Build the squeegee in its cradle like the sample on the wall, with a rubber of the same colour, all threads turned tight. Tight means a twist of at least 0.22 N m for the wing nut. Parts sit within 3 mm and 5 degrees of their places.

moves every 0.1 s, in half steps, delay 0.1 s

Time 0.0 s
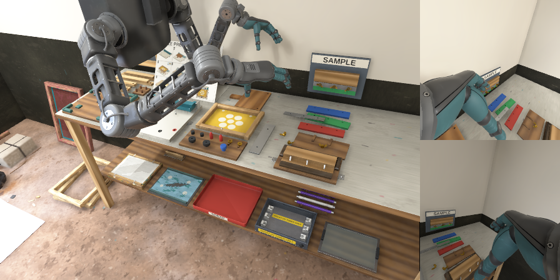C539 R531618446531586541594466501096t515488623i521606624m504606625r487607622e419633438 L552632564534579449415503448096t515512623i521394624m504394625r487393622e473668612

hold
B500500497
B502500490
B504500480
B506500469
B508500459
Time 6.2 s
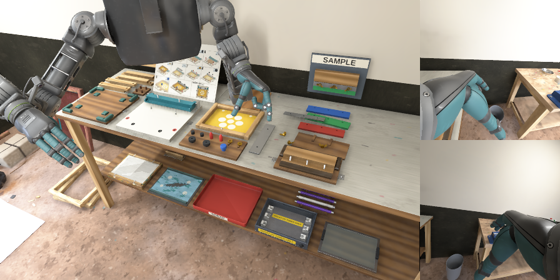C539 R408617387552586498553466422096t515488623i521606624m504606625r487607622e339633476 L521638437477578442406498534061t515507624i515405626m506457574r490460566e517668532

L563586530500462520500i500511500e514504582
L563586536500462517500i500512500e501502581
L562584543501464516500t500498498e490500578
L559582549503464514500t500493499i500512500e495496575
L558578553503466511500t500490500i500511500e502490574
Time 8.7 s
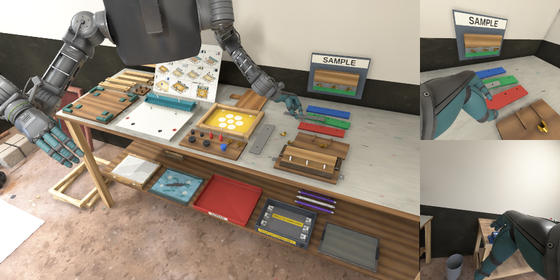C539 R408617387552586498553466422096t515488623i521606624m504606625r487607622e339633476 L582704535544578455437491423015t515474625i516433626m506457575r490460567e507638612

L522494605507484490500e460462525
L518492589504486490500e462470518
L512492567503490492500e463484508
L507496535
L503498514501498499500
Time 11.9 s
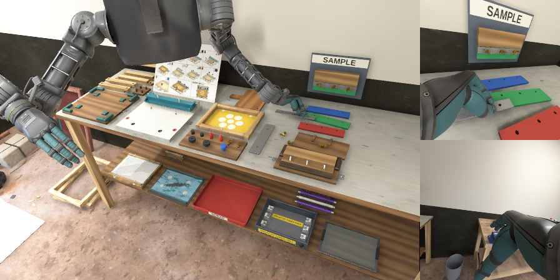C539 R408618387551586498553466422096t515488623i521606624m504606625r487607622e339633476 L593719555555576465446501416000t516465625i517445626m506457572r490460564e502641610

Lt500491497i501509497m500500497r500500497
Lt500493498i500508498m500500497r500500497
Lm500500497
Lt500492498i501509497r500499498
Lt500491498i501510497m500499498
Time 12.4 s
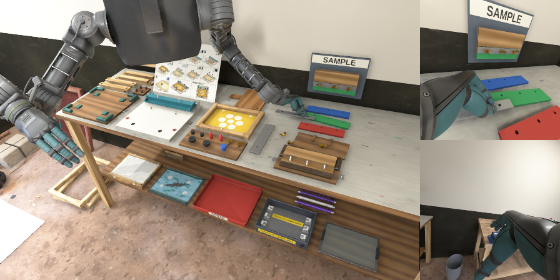C539 R408617387552586498553466422096t515488623i521606624m504606625r487607622e339633476 L593719555555576465446501416000t515464625i516444627m506456567r490460560e501641610

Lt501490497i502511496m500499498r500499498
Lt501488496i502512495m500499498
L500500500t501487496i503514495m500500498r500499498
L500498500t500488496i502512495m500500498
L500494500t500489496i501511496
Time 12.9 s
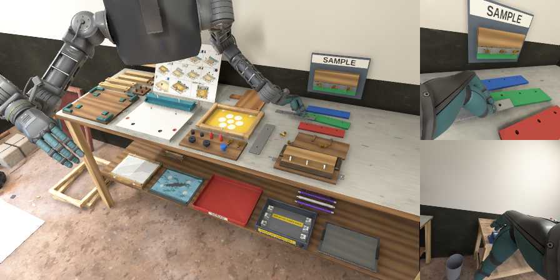C539 R408618387551586498553466422096t515488623i521606624m504606625r487607622e339633476 L593719555555576465446500416000t516465625i517445626m506455564r490458557e502641610

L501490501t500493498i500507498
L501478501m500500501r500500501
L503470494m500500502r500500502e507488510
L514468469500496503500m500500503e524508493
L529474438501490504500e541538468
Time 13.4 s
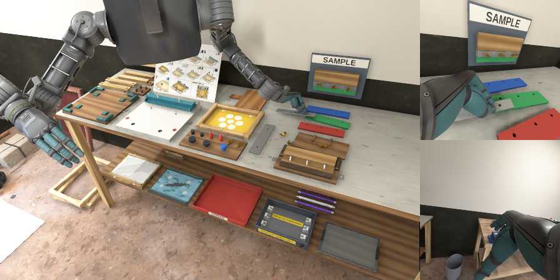C539 R408618387551586498553466422096t515488623i521606624m504606625r487607622e339633476 L594714554555576465447500416000t514465625i516445626m506455565r490458558e502639611

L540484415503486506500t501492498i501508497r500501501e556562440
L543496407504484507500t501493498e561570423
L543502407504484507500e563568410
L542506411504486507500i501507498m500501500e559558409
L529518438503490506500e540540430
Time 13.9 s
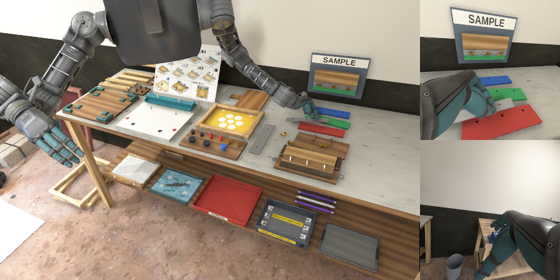C539 R408617387551586498553466422096t515488623i521606624m504606625r487607622e339633476 L604712533555579474457500410000t514465625i516445626m506455566r490459559e515653597

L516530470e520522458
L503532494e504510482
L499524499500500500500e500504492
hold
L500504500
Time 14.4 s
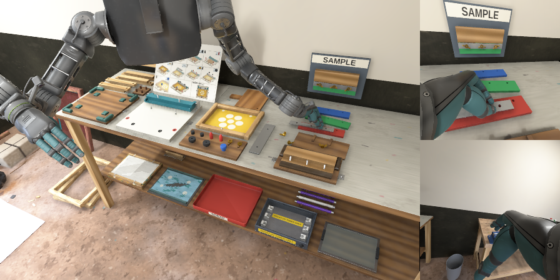C539 R408617387551586498553466422096t515488623i521606624m504606625r487607622e339633476 L606718527554581477460500408000t514465625i516445626m506456566r490459559e520658586

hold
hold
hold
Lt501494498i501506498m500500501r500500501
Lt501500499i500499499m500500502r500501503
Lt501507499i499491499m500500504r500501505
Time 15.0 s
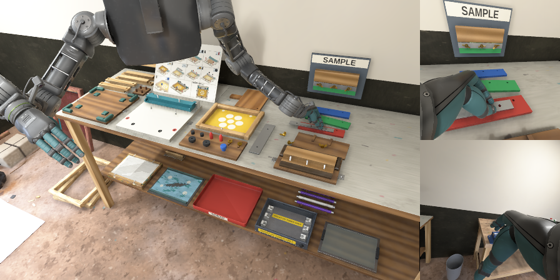C539 R408618387551586498553466422096t515488623i521606624m504606625r487607622e339633476 L607718527554581477460500408000t514465625i516445626m506456567r490459560e520658586

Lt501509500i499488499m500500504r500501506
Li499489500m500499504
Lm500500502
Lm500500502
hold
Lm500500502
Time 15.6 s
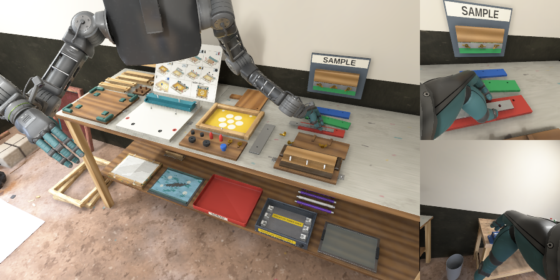C539 R408617387551586498553466422096t515488623i521606624m504606625r487607622e339633476 L607718527554581477460500408015t515474625i515433625m506456573r490460566e520658586

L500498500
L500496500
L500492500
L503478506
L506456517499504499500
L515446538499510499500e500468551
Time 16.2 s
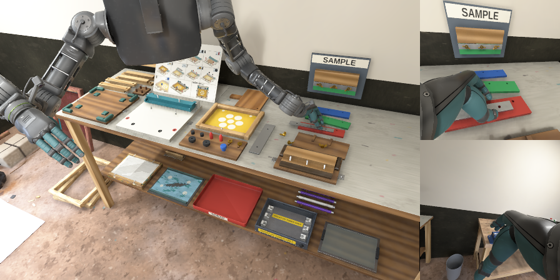C539 R408617387551586498553466422096t515488623i521606624m504606625r487607622e339633476 L607716527554581477460500408015t515474625i515432625m506456574r490460566e520658587

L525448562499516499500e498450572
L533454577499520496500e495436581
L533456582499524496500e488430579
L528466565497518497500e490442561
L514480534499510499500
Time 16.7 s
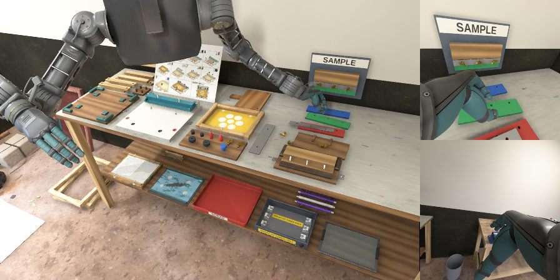C539 R408617387552586498553466422096t515488623i521606624m504606625r487607622e339633476 L613704542552579469448500415015t515474625i515432625m506456574r490460566e519646603

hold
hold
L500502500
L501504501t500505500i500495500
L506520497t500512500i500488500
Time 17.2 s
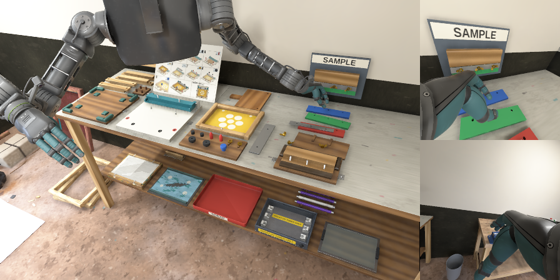C539 R408617387551586498553466422096t515488623i521606624m504606625r487607622e339633476 L615701546551579466444500417015t515474625i515432625m506456574r490460566e518641607

L510538493
L517560489e513524473
L521570487e519526468
L517564489e514524472
L509550494500502500500e506518480
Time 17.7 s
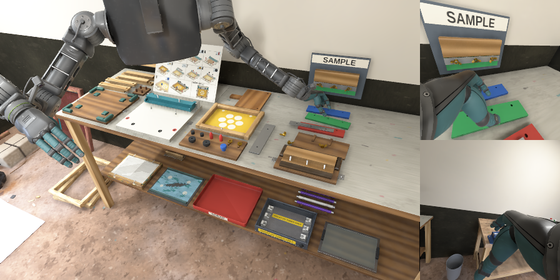C539 R408617387551586498553466422096t515488623i521606624m504606625r487607622e339633476 L618712545551579466444500417033t515486625i515420626m506456574r490460566e520646602

L501532499e500510489
L500520500500500500500e499506493
L500510500
hold
hold
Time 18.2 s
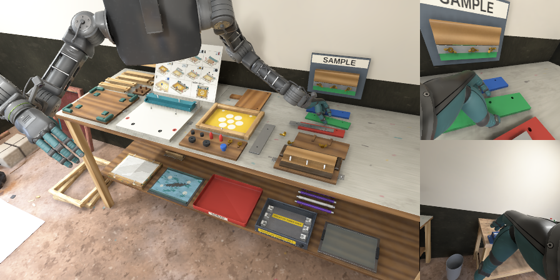C539 R408617387551586498553466422096t515488623i521606624m504606625r487607622e339633476 L619720544551579465444500417033t515486625i515420625m506456574r490460566e521649599

hold
Lt500494500i500505500
hold
Lt500494500i500505500
Lt500501500i500505500
Lt500497499i500504499
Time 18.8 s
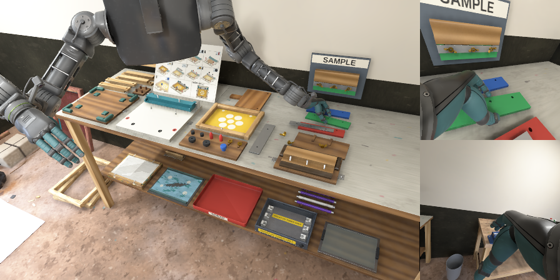C539 R408617387551586498553466422096t515488623i521606624m504606625r487607622e339633476 L619720544551579465444500417026t516481625i515425626m506456574r490460566e521649599

L500500500t500493499i501507499m500500498r500500498
Lt500490498i501508498m500500497r500500497
Lt500491499i501508499m500500497
Lt500491499i500508499m500500497r500500497
Lt500495499i500505499m500500497r500500497
Lt500494499i500506499m500500497
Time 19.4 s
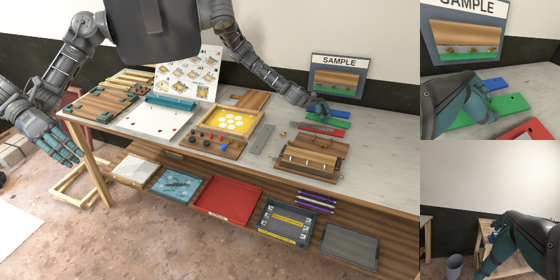C539 R408617387552586498553466422096t515488623i521606624m504606625r487607622e339633476 L619720544551579465444500417020t516477624i516430625m506456571r490460563e521649599

Lt500492498i501508498m500500497r500500497
Lt500495499i500505499m500500497
Lt500493499i501507499m500500497r500499497
Lt500494499i500506499m500500497
L500500500t500492498i501507498m500500497r500499498
L500496500t500490498i501509498m500499498r500499498
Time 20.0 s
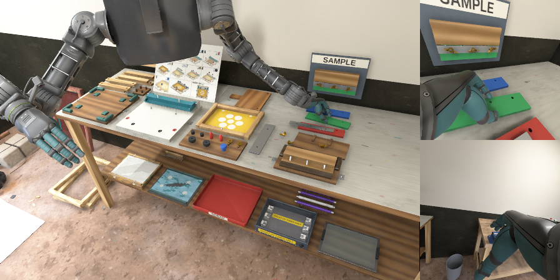C539 R408617387552586498553466422096t515488623i521606624m504606625r487607622e339633476 L619720544551579466444500417020t516477624i516430625m507456565r490459558e521649599

L500494500t500492498i501507498m500499498
L500482500t500495499i500505499r500499499
L500470500
L489460480m500500501
L469462446500498500500t501494499i501506499e499508490
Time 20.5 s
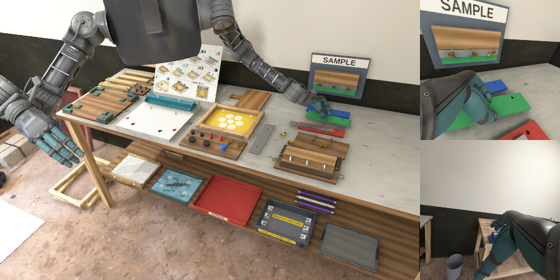C539 R408617387551586498553466422096t515488623i521606624m504606625r487607622e339633476 L619716544551579466444500417020t515477624i515430625m507455562r490458556e521648600

L451468416500496500500t501492499i501508499e499524473
L443476402500494500500t501490498i501509498e499536459
L441480401500494500500t501488498i501511498m500500499e498542449
L443482399500494500500t501487497i501513497e498540441
L443482399t501485496i502515496e499540436
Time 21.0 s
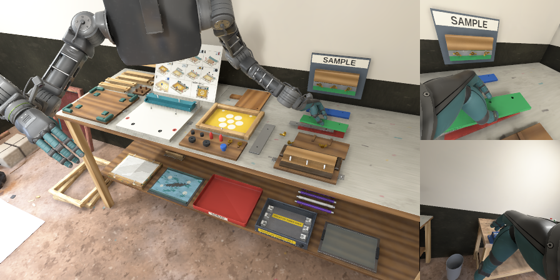C539 R408618387551586498553466422096t515488623i521606624m504606625r487607622e339633476 L606709522552579468447500415020t515477624i515430625m507455563r490458556e520654593

L441484398499496501500e499538431
L441484401499494501500r499499500e499538425
L443482399500494500500e498534418
L443482399500494500500e496532414
L443482399e494528411
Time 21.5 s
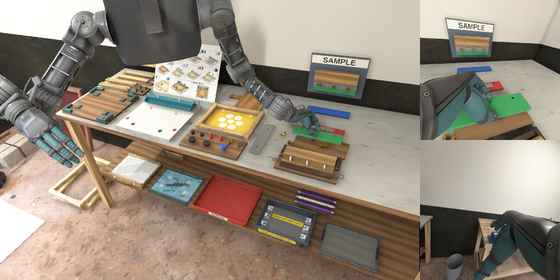C539 R408617387551586498553466422096t515488623i521606624m504606625r487607622e339633476 L591705497554579470451500413020t515477624i516430625m507455563r489457556e520664574

L447486409500496500500e492522418
L455488426500496500500e493514431
L472492452
L487496479
hold
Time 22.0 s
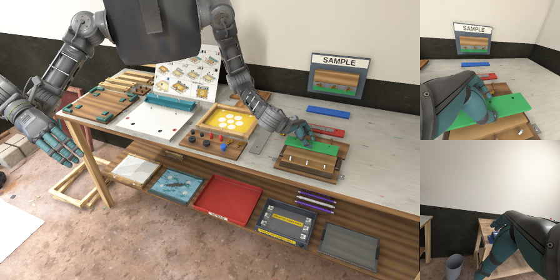C539 R408617387551586498553466422096t515488623i521606624m504606625r487607622e339633476 L581701478555579472454500411020t515477624i516430625m507455563r489457556e518669556

hold
hold
L490506476499498501500
L481514455500498503500
L472518438500496506500
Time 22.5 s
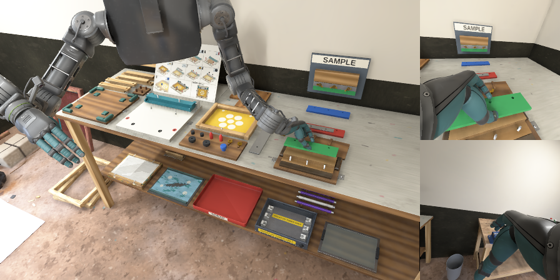C539 R408618388552586498553466422096t515488623i521606624m504606625r487607622e339633476 L579702476555579472455500411020t515477624i516430625m507455563r489457556e518669554

L474518442
L481520455500498503500
L486524469
L492516483
hold
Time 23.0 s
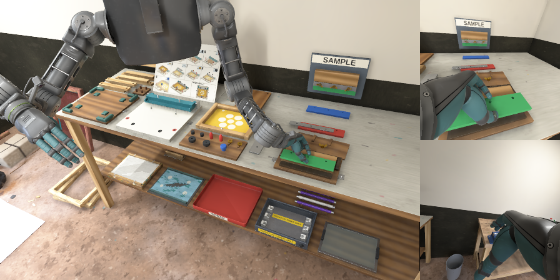C539 R408617387551586498553466422096t515488623i521606624m504606625r487607622e339633476 L574708464553580473456499410020t515477624i516430625m507455563r489457556e515670541

hold
hold
L500500500
L500500500500498500500
hold
L500502503
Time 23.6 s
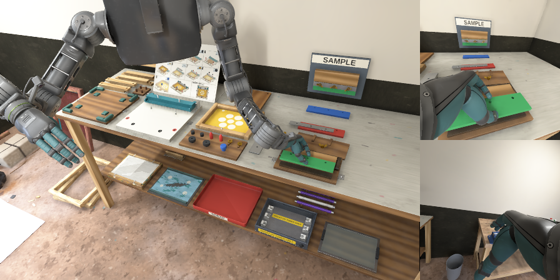C539 R408618387551586498553466422096t515488623i521606624m504606625r487607622e339633476 L574708464553580473457499410020t515477624i516430625m507455563r489457556e515670540

L500506506
L500508506
L501506501
L501506501
L501506501
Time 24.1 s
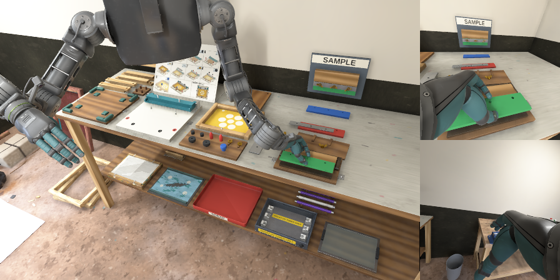C539 R408617387551586498553466422096t515488623i521606624m504606625r487607622e339633476 L574709464553580473457499410020t515477624i516430625m507455563r489457556e514670541

hold
L500506500
L500506500
L500508500
L500508500
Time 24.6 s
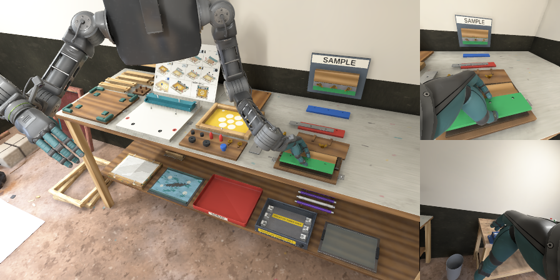C539 R408617387551586498553466422096t515488623i521606624m504606625r487607622e339633476 L574711465553580473457499410020t515477624i516430625m507455563r489457556e514670541

L500510500e507500499
L500508500
L500506500
hold
L500502500
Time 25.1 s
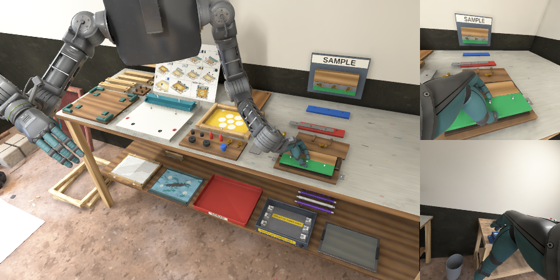C539 R408617387551586498553466422096t515488623i521606624m504606625r487607622e339633476 L574713464553580473457499410020t515478624i516430625m507455563r489457556e515670541

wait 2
Lt502486497i501513497m500500501
Lt501492499i500506499m500501505r501502504
Lt500499500i499499500m500499507r501504507
Lt500502500i499497500m500501509r501502507
L500498500i499496500m500501507r500501506
L500492500r500500504
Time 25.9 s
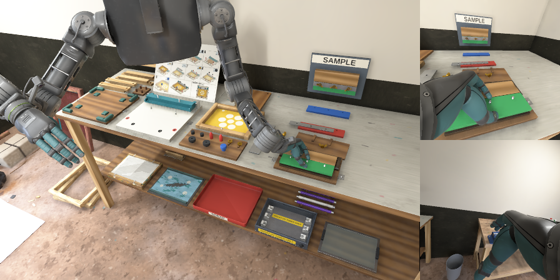C539 R408617387551586498553466422096t515488623i521606624m504606625r487607622e339633476 L574713464553580474457499410020t514478624i516430625m507455569r490460562e515670541

L501482501i499496500
L501470504
L507466524i500500501
L517472560i500501500
L523482592i500501500e509498586
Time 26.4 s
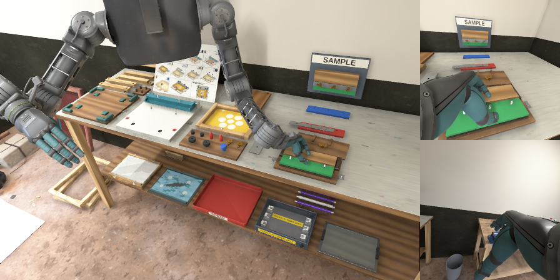C539 R408617387551586498553466422096t515488623i521606624m504606625r487607622e339633476 L575708466553580473457499410023t515479624i515426625m507457574r490460566e515670542

L526488606501502499500
L527490605
L529492603
L529492603501500501500e498474595
L527492605e498468595
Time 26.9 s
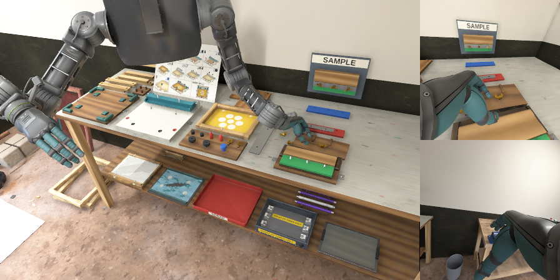C539 R408617387552586498553466422096t515488623i521606624m504606625r487607622e339633476 L581704491553580473456499410023t515480624i515427625m507457574r490460566e515668566

L529490606501502499500e494464593
L527492605e491460590
L527490605e512444595
L528490602e512436592
L528490594503502500500e499442576
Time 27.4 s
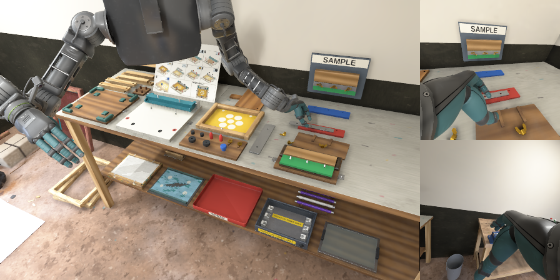C539 R408617387551586498553466422096t515488623i521606624m504606625r487607622e339633476 L588702518553581473455499411023t515480624i515427625m507457574r490460566e515657590

L519494577e487456555
L512496550
L505498523
hold
hold
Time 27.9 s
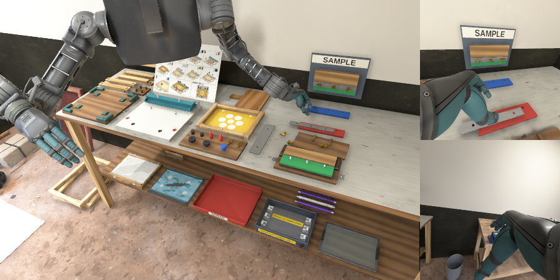C539 R408618387552586498553466422096t515488623i521606624m504606625r487607622e339633476 L593700534552581474454500411023t515480624i515427625m507457574r490460566e514647602

hold
L511534494t500496500i500504500
L521566490e511520477
L523580489497500500500i500504500e513522473
L517568492t500497500i500504500e511516477
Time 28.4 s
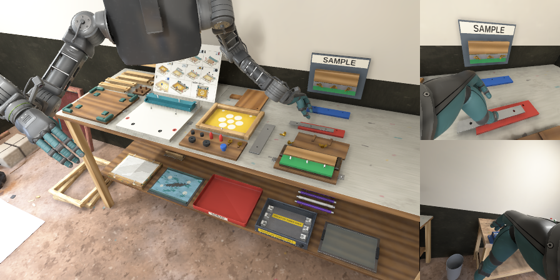C539 R408618387551586498553466422096t515488623i521606624m504606625r487607622e339633476 L595707533552581474455500411019t515477624i515429625m507457574r490460566e515650600

L509552497t501494499i501507499r500500499
L503536497t500498500i500502500r500500501
L500518500t501492498i501508498m500500499r500500499
Lt500503501i500498501m500500501r500500501
L500500500t501494499i501507499m500500499r500500499
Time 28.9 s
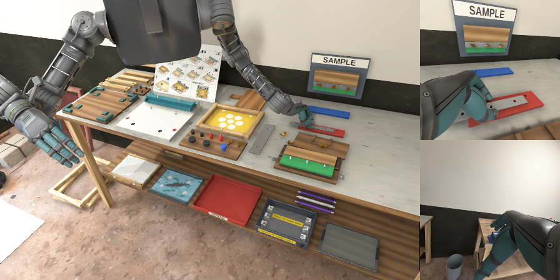C539 R408617387551586498553466422096t515488623i521606624m504606625r487607622e339633476 L597719532552581473455500411011t515472624i516435625m507457574r490460566e516653596

Lt499504501i499496501m500500501r500500501
hold
Lt499499501i499502501
Li500503500
Lt500495500i500505500
